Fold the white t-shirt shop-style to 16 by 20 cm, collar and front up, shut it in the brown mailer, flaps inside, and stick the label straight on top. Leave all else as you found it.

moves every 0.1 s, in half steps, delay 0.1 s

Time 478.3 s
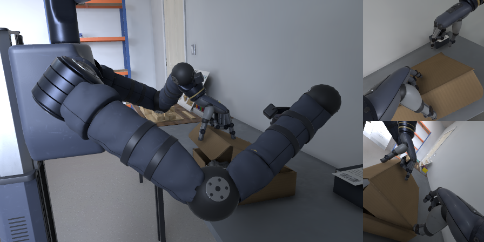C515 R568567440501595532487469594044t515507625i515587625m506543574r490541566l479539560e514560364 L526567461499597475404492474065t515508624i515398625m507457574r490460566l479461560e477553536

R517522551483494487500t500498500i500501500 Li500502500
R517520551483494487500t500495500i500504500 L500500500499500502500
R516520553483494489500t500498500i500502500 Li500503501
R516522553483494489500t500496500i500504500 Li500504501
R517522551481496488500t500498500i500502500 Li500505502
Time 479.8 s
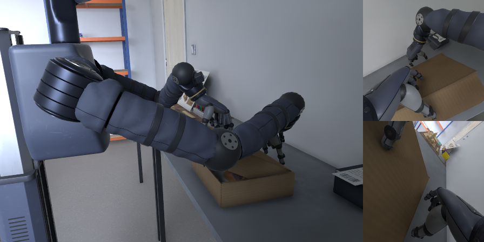C515 R575591473517598504475500597056t515498625i515596626m506543574r490541566l479539560e520554395 L527567461498597474404491474062t515508624i516405626m507457574r490460566l479461560e477553536

hold
R498500499
R498500499 Lt500496500i499501500
R497500498 L497502498500502500500t500494502i499503501m500500499r500500499l500500499
R494498498 L494502498t501491502i500506501m500500497r500500498l500500498
R492500497 L496502500501502498500t500494501i500505500r500500497l500500497
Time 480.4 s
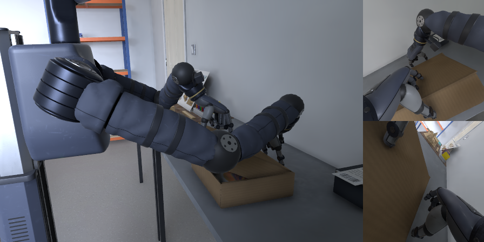C515 R574591472517598505475500597056t515498625i515596626m506543574r490541566l479539560e519555394 L526567461498597474404491475060t515505625i515405627m507457574r490460566l479461559e476553536

R492500497 L498502499502502497500m500500497
R494500498 L498504499500500496500r500499498
R495500497 L500504500502500494500t500496500i500503500
R497500498 L502504501502500494500i500504501
R496500500 L502504501502500494500t500495500i500504500
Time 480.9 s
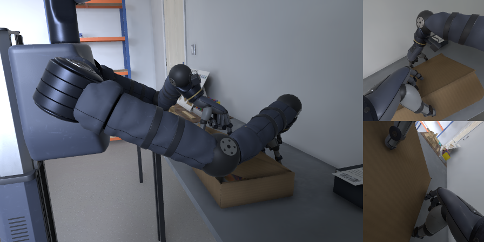C515 R572591472517598505475500597056t515498625i515596626m506543574r490541566l479539560e519556393 L526568461502597476403496476055t515502625i515408626m507457570r490459562l478460557e476553536

L500504500502500494500t500495501i500504500
R498500499 L500504500502500494500
R498500499 L502504501500500496500t500495501i500504500
L502504501500500496500
L502504501502500494500t500495500
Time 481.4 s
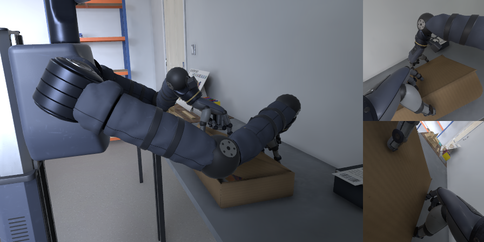C515 R572591471517598505475500597056t515498625i515596626m506543574r490541566l479539560e519557392 L526569461507597476403501476052t515501625i515411626m507457570r490459562l478461557e475554537

L502504501503500495500
L503504499503500495500t499495500i500503500
L503504499502500494500t499494500i500503500
Ri501501500 L502504501502500494500i500503500
L502506501502500494500t500493500i500504500
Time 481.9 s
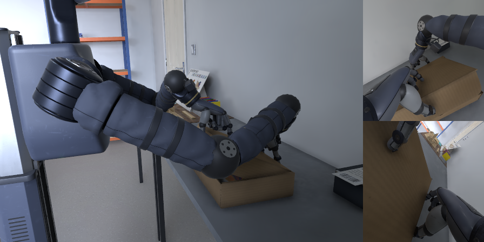C515 R572591471517598505475500597056t515498625i515596626m506543574r490541566l479539560e519557392 L527569461512597478403507476049t515499625i515414626m507457570r490459562l478461557e474555538

L503506499502500494500
L503506499502500494500t499493500i500504500
L503504502502498494500
L503504502502498494500t500492500i501504499
L502504501500500496500
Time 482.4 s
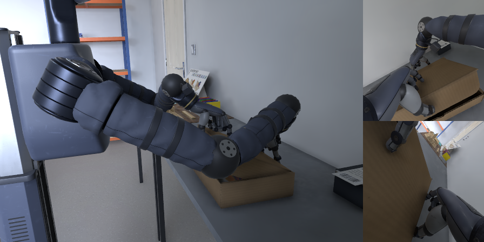C515 R572591471517598505475500597057t515498625i515596626m506543574r490541566l479539560e519557392 L527570461518596480404513475046t516497624i515417626m507457570r490459562l478461557e473556538

Li500502500
Lm500500499r500500499l501500499
Ri501500500
Lm500500498r500499498l500499498
Lm500500497r500499498
Ri500499499 Lt500497500i500499500m500499498l500499498
L503504499501500498500t500498500
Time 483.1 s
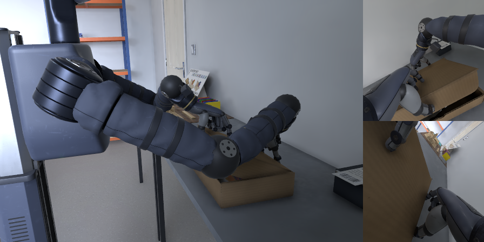C515 R572591471517598505475500597056t515498625i515595625m506543574r490541566l479539560e519557392 L527570461519596480404514476044t516496624i515417626m507456567r490459560l478459554e473556538

L503508499500500496500t500499500i500498500m500500501r500500501l500500501
Ri501501500 L502512501502500494500i500498500m500500502l500501502
L500514500502500494500t500496501i500501500m500500502r500501502
Ri501502501 L498514499502500494500t499491501i500505500r499500500
L498514499503500492500t499491501l501500500
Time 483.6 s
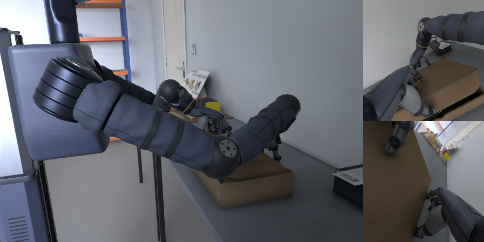C515 R572591471517598505475500597057t515498625i515596625m506543574r490541566l479539560e519557392 L527573461523595481405519476047t516498624i515416626m507456569r490459561l478460556e471558539

L497514501502498489500i500503500
L497514501501500491500i500503500
Ri501499500 L498514499503500492500t500493500
Rt500506501i500493501m500500499r500500499l500500499 L498516499503500492500
Rt501513501i501487502m500500497r500500497l500500497 L498516499503500492500e492504505
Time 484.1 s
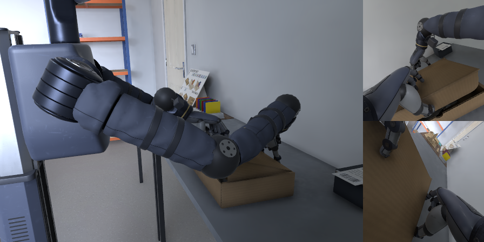C515 R572591472517598505475500597055t514499625i515595626m506543574r490541565l479539559e519557392 L526577461531594483406527477045t516496625i515417626m507456569r490459561l479460556e468560539

Rt501513501i501486502l501500497 L497516501503500492500
Rt501506500i501493500m500500497r500500497 L498514499503500492500m500500499
Rt500498500i500500499m500500497r500500497l501501498 L498516499501498491500l500500499
Rt500494499i500505499m500500497l500500498 L500512500m500500498r500500499
Rt500494500i500506500m500500497r500500497l500500498 L500510500500500496500m500500498r500499498l500499498
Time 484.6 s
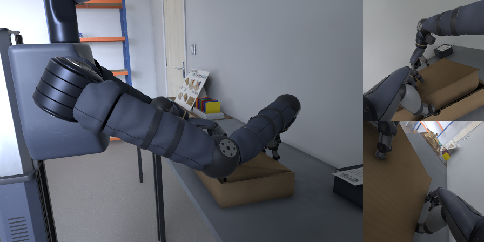C515 R572591471517598505475500597042t515507625i515585626m506544569r491541561l479540555e519557392 L525580461538591484409534477045t515496624i515417626m507456568r490459561l478460555e466562540

Rt500494500i500506500r499501499l500501499 Lt500495500i500502500m500500498r500499498
Ri500505500m500501500l500501500 L502504501t500496500i500501500
Rt501497499m500500502r500500502l500500501
Rt501500500i501501500r500500502l500499502 Lt500497500i501500500m500500501
Rt501505500i501496500 Lr500500501l501501501
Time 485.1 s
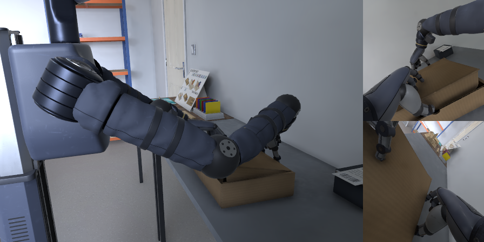C515 R572591471517598505475500597051t515502625i514592626m506544569r490541561l479540555e519557392 L525580460539591484409535477046t515497624i515416626m507456566r490458559l478459553e466563540

Rt501506500i501494500m500500498r500501498l500501498 Lm500500502
Rt501504500i501497500m500500497l501501498 Li499501500r500501501
Rt500498500i500502500r500501497l501501498
Rt500496500i500504500r500500499 L500500500501500503500t500499500i500501500m500500499r500500499
Rt500496500m500500501r500500501l500500501 L498500499500498507500t500501500i501499500r500499499
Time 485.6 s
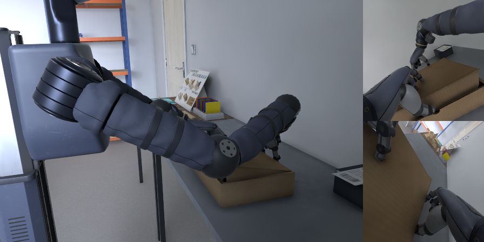C515 R572591471517598505475500597047t515504625i514590626m506544566r490542559l479541553e519557392 L525580460538591485409534477047t516498624i515416625m507456568r490459560l479460554e466563540

Rt500496500i501503500m500500502r500499502l500499502 L497500501498498511500t500502500i501498500
Rm500500503r500499503l500499502 L496498500496500514500t500499500i501500500
Ri501503499m500500503l500499502 L496498500496500517500t500501500i500499500
Rt501502500i501499500 L497496498496500517500t500503500i500498500
Rt501507500i501494500m500500499r500500499l500500499 L497496498496500517500t500502500i499494500m500500503r500501503l500500502
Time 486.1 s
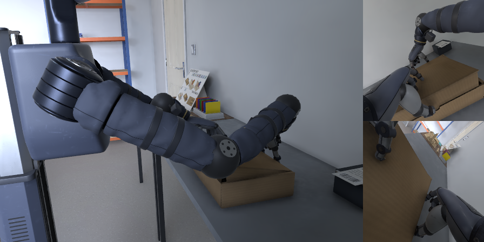C515 R572591471517598505475500597052t515501625i515592626m506544570r490541562l478540556e519557392 L524580460526595482405522475052t516500624i516411625m507456567r490458559l479460554e468562538

Rt500505500i500495501m500500497r500501497l501501498 L497496498495500518500t500499500i499494500m500501505r500501504l500501503e512488500
Rt500501500i500499500l501501498 L497498501494500517500t500501500i499493500m500500505r500501505l500501504
Rt500497500i500503500 L497500501495500516500i499494500m499500504r500501503
Rt500496500r499500500 L496504500497500512500i499496499r500500502
Ri500503500m500500501r500500502l500500501 L497510498499500509500i499498500r500500501l500500501
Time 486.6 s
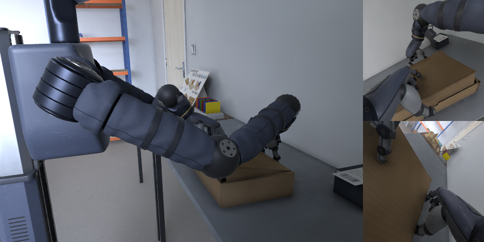C515 R572591471517598505475500597049t515503625i515591626m506544567r490542559l479541554e519557392 L522579460513597478403507475059t516502624i515401625m506456574r490460565l478461559e470560538

Rt500497500i500503500m500500502l500499502 L497514498t499501500i499500500r500500501
Rm500500503r500499502 L498514499i499501500
Rt501500500i501500500m500500503r500499502l500499502 L497514501i499502500
Rt501506500i501495500m500500501l500500501 L497516501500500500500i500503500
Rt501512500i501488500m500500498r500501499l500501499 L498516499501500498500
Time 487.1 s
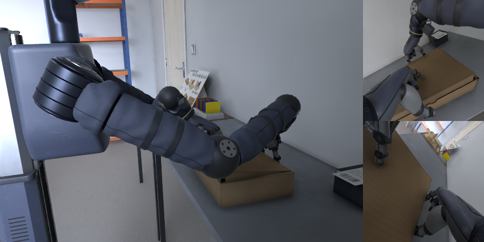C515 R572591471517598505475500597050t515502625i515591626m506543570r490540563l478539557e519557392 L521582460511597478403506475060t515503624i515400625m506456574r490460566l478461559e468561538

Rt500512500i500489500m500500497r500500497l501501498 L498514499i500504501
Rt500503500i500497500m500500497r500500497l501501498 L497514501500500496500i500504501
Rt500496500i500504500m500500497r500500497l500501498 L497516501500500496500i500505501
Rt500493500i500507500l500500498 L498518499500500496500
Rt500493500i500507500m500501499r499501499 L498516499500500496500i499505501
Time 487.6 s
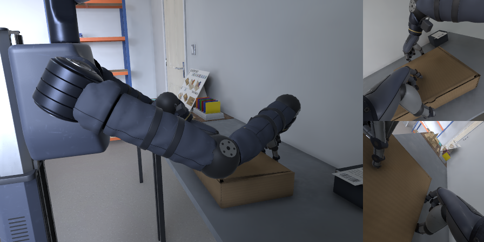C515 R572591471517598505475500597043t515507625i515587626m506544566r490541559l478541553e519557392 L521586460515597479404510475059t515503624i515402625m506456574r490460566l478461559e466563538

Rt500494500i500505500m500501501r499501501l501500500 L498512499502500497500i500505501
Ri500504500m500500502r500500502l500500502 L498510499502500497500
Rt500497499m500499503r500500503l500499502 L498510499
Rt500499500i500501500m500499503l500499502 Li500505501
Rt500496499i500503499m500500506r500499505l500499504
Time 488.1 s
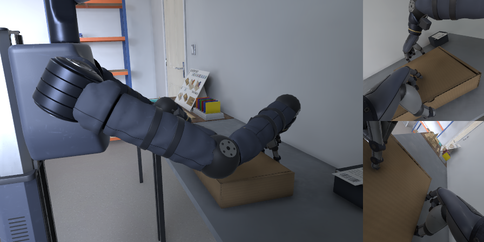C515 R572591471517598505475500597052t515501625i515593626m506543569r490541561l478540555e519557392 L521587460519596480404513475059t515503624i515402625m506456574r490460566l478461559e465564538

Rm500500506r500499505l501499504 Li500506501
Rr500499503
Rr500500501
hold
L500500500500500500500i500506501
Li500507501
hold
Li500504501
hold
R500496500t500502500i500499500 L498498499t500498501i500505501
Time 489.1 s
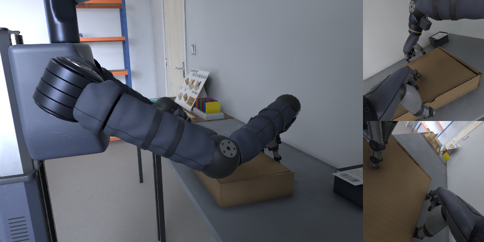C515 R572591471517598505475500597057t515497624i515596625m506543575r490540566l479539559e519557392 L521587460519596481404514475057t515503624i515405626m506456574r490460566l478461559e465564538

R503486499t500508501i500493501m500500499 L500488500
R504470498t500505500i500496500 L499474502t500495500i500504499
R507456497t500504500i500497500 L498458503t500497500i500498499
R508448495500502500500t500503500i500498500 L498450506t500490500i500505500m501500498r500500498l501499498
R508458488506506499500t500512500i501489500m500500498r500500498l500501498 L500458514t500499500i500501500m500500501r500500501l501500500
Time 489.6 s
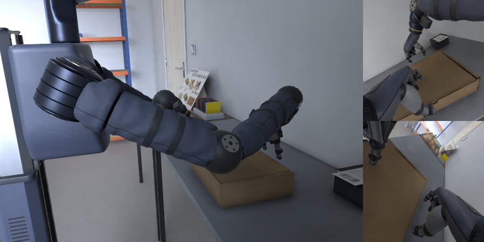C515 R573582471517598505475500597047t515504624i515590626m506543574r490540566l479539559e521553392 L521579461519596480404514475049t515497625i515410626m506456573r490460565l478461559e468561538

R509472478509512496500t500504500i500497500m500500501r500500501l500500501 L503472521499502502500t500494500i500507500m500500499r500500499l500500499
R512484470512518496500m500500501r500500501l500500501 L507482526498504503500t500501500i500497500m500500501r500500501l500500501
R511488467514520497500t500498500i500501500 L508486529t500493500i500505500m500500499r500500499l500500499e487480532
R510492466514522497500 L507488530497502501500t500502500i500498500m500500501r500500501l500500501
R511492467515522495500t500502500i500497500 L504488531496502502500t500495500i500505500m500500499r500500499l501500500
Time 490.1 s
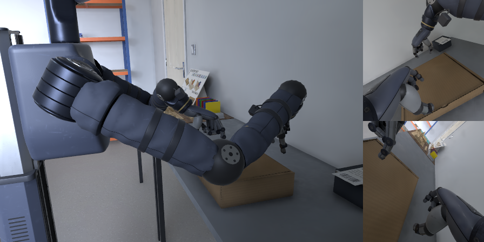C515 R576577463522597513492489599040t515509625i515585626m506543574r490540566l479539560e518558381 L522573468517596478403512477041t515491625i515415626m506456573r490460565l479461559e465557545

R511492467515522495500t500504500 L504488531496504502500t500501500i500499500m500500501r500500501l500500501
R511492467513522494500t500510499i500492499m500500497r500500497l500500498 L505488529496504502500t501493500i501506500m500500499r500500499l500500499
R511490467513520494500t500501500i500499500m500501500r500499500l501500500 L507488530t500502500i500498500m500500501r500500501l500500501
R510492466515520495500t500508499i500492499m500500499r500500499l500500499 L507488530499502502500t500495499i500505499m500500499r500500499l500500499
R510492466515522495500t500498500i500501500m500500502r500500501l500500501 L507488530498504503500t500501499i500499499m500500501r500500501l500500501
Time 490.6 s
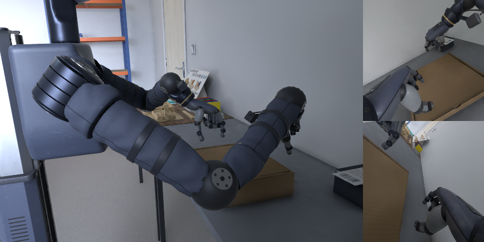C515 R580574454530593521511475596031t515516624i515579625m506544573r490540565l479539559e513564370 L524570476514596475402509480037t515489625i515417626m506456573r490460565l479461559e460553552

R511492467515522495500t500499500i500499500 L505488529t500499500i500501500
R511492467515522495500t500498500r500500501 L505490529496502502500t500501500
R511492467515522495500t500501500i500499500 L507490530496504502500t500499500i500501500
R511492467513520494500t500508499i500493499m500500499r500500499l501500499 L507488530t500493499i500507499m500500499r500500499l501500499
R510494469513520494500t500502500i500498500m500500499r500500501l501500500 L507488530497502501500t500498500i500502500m500500501r499500500l501500500
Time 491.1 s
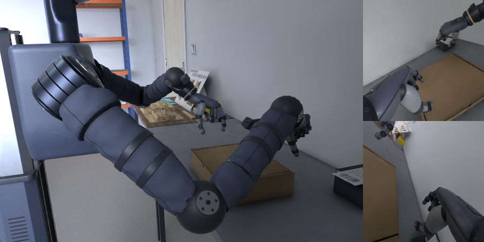C515 R583571445540588526529461588027t515518624i515576625m506543574r490540566l479539559e506570362 L526567484511596473402506483033t515486624i515420625m506456574r490460566l479461560e454550558

R509496470515522495500t500507500i500493500r500500499 L504492527496502502500t500493500i500507500m500500499r500500499l500500499
R508502472515522495500t500498501i500501501m500500501r500500501 L505494522t500500501i500501500m500500501r500500501l500500501
R509506475514522497500t500506499i501494499m500500499r500500499l500500499 L506496520499502502500t500501500i500499500
R509508475514522497500t500499500i500501500m500500501r500500501l500500501 L507498519499504502500t500501500i500498500
R509510478513520494500 L507498519
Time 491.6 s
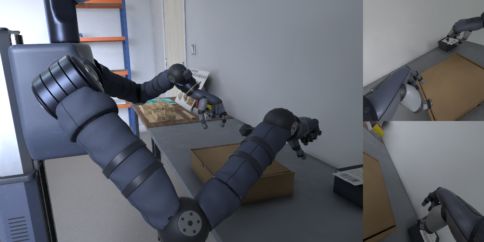C515 R586572438549582529544448573019t515523624i516571625m506543573r490540566l479539559e498577359 L527565490508595470401504485029t515484624i515423625m506456575r490460567l479461560e450547561

R509510478513520494500t500499500i499500500m500500501l500500501 L507498519499502502500t500499500i500501500r500500499l500500499
R508510477513522494500t500500501i500499500 L507498519497502501500t500493499i500507499m500500498r500500498
R508510477515522495500 L505498518497502501500t500497500i500503500m500500499r500500499
R509510478515522495500t500506499i500494499m500500499r500500499l500500499 L505500518499502502500t500493499i500506499m500500499
R509510478513522494500t500501500i499500500m500501500 L507498519499502502500t500502500i500499500m500500501r500500501
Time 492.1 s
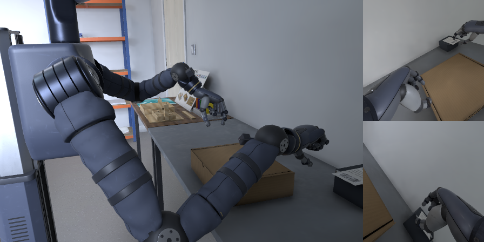C515 R589574431559576529554437555019t515523624i515571625m506543574r490540566l479539560e488585363 L529565495506595469401502487022t515479624i515427625m506457573r490460565l478461559e448546563

R508510479513522494500t500507499i500494499m500500499 L507498519499502502500t500495499i500506499m500500499r500499500
R508510479515522495500t500499500i500501500m500500501 L505498518497502501500t500502501i500498501m500500501r500500501e494488506
R509510478515522495500t500506499i501494499m500500499 L505498518497502501500t500494500i500505500m500500499r500500499
R508508477513522494500t500498501i500502501m500500501 L507498519t500500501i500500501m500500501r500500501
R508510477513522494500t500506499i500495499m500500499e468518539 L508498517499502502500t500494499i500507499m500499500r500500499
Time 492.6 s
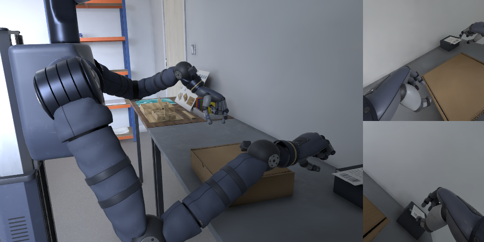C515 R592576425568569526560428534013t515528624i516567625m506543573r490540566l479539559e479592373 L531565500505594467401501489017t515475624i516431625m506457573r490460566l478461559e445544565

R509510478513522494500t500498500i500502500m500500501e475512532 L506500516t500501500i499500500m500500501r500500501
R509508482511518498500t500498500i500500501e482510529 L505500515499502502500
R505504489508512498500e488508523 L504500509
R502502494504506498500 Li500499500
hold
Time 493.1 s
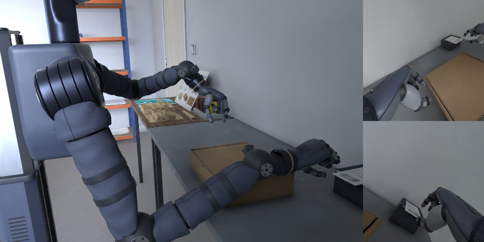C515 R594578420573564522562423518015t515526624i516568626m506543574r490540566l479539559e474595379 L532564504503594466401500490017t515476624i515431625m506457574r490460566l478461559e445543565

L500500500
hold
R502502501 L499500502
R503506502
R508510503
R513516501
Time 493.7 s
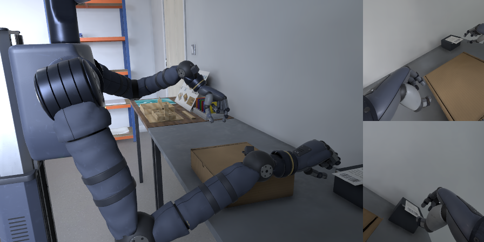C515 R594579421573564522562423519015t515526624i516568626m506543574r490540566l479539559e474595379 L532564504503594466401500490017t515476624i515431625m506457574r490460566l478461559e445543565

R515520502
R515522502
R517520504t500501500
R518518505
R521516504
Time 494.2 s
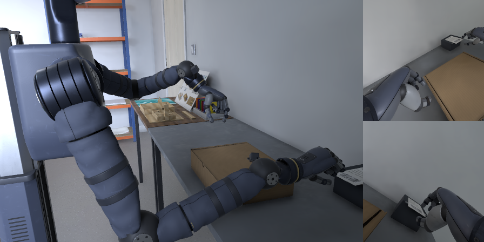C515 R599584421573564522562423519014t515526624i516568626m506543574r490540566l479539559e477594380 L532564504503594466401500490017t515476624i515431625m506457574r490460566l478461559e445543565

R523510505
R525506506i500497499
R525502509i500499499
R523500508i500498499
R520500506t500505499i500494499m500500499
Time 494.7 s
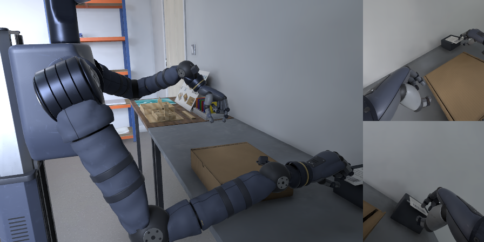C515 R606587423573564522561423518013t515527624i516566625m506543574r490540566l479539559e483591382 L532564504503594466401500490017t515476624i515431625m506457574r490460566l478461559e445543565

R515498502t500499500i500501500m500501500
Rt501508499i501494499m500500499r500500499l500500499
R502498501t500499500i500501500m500500501r500500501l500500501
Rt500506499i500494499m500500499r500500499l500500499
R500500500t499496501i499504501m500500501r500500501l500500501
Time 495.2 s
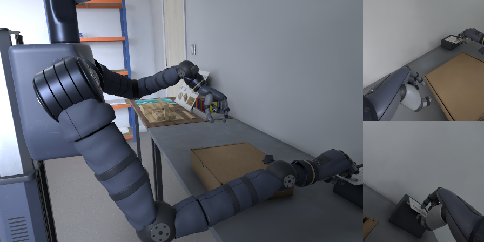C515 R608586424573564522561423519007t516531623i516562624m506543574r490540566l478539559e485590383 L532564504503594466401500490017t515476624i515431625m506457574r490460566l478461559e445543565

Rt499501501i499500501
Rt500502501i500499501
Rt500504500i500496500
Rt500505500i500495500
Rt500505500i500495500
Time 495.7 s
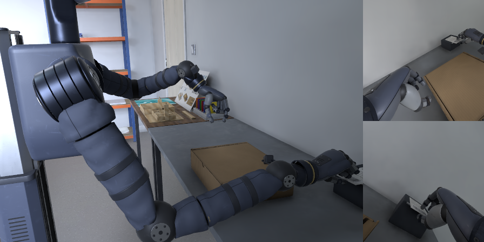C515 R608587424573564522562423519003t515534624i516560625m506543574r490540566l478539560e485590382 L532564504503594466401500490017t515476624i515431625m506457574r490460566l478461559e445543565

Rt500504500i501495500
Rt500504500i501495500
Rt500504500
Rt500505500i500500499
Rt500502499i500496499
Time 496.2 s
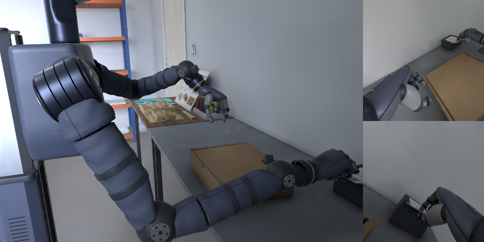C515 R608586424573564522561423518000t515538625i516556626m506543574r490540566l478539560e485590382 L532564504503594466401500490017t515476624i515431625m506457574r490460566l478461559e445543565

Rt500507497i501490497m500500498r500500499l501500499
Rt501511496i503484495m500500497r500500497l501500497
Rt501514495i503483494m500500497
Rm500500497r500500497l501500497
Rm500500497r500500497l501501497
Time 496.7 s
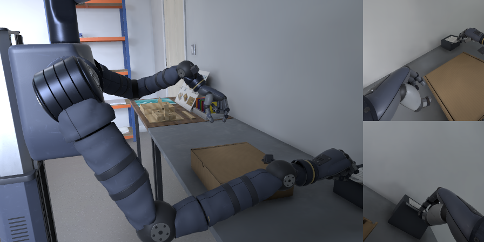C515 R608586424574564522561423518000t515541624i517554626m506543571r490540563l479539557e485590383 L532564504503594466401500490017t515476624i515431625m506457574r490460566l478461559e445543565

Rt501511496m500500497r500500497
Rm500500497r500500497l500500498
Rm500500497r500500497l500500498
hold
Rm500500497r500501498l500501498
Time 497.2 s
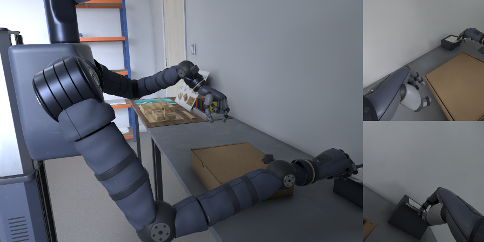C515 R608586424574564522561423518000t515541624i516554626m507544566r491540559l479540553e485590383 L532564504503594466401500490017t515476624i515431625m506457574r490460566l478461559e445543565

hold
hold
R500502500m500501498r499501499l500501499
R502498501
R502494501
